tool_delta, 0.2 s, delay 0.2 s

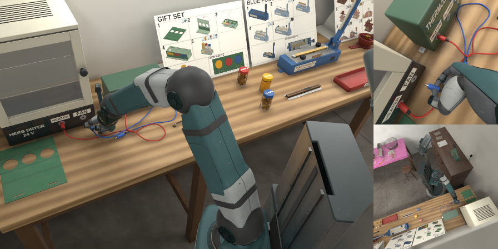R -293 820 785, -84 54 8, 51 73 45, 0, tips 17 35 106, 19 56 107, 6 45 63. Base. Camera 858, 4 70 71, 100 -6 0

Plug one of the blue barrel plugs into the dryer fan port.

R507498516493515534499t503519488i504483489m500500501 B500500500
